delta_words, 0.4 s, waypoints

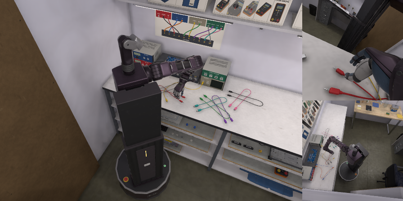R 195 1269 1131, 3 98 -19, -66 -12 -74, 31, tips 13 18 104, 17 61 105, 4 61 105, -11 61 102, -23 63 92. Base. Camera 2125, -2 76 65, 100 3 0

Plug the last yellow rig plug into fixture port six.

R right 3 down 10 near 2 tipnear 1 tipright 1 open 1t500499501r500499500l500500500
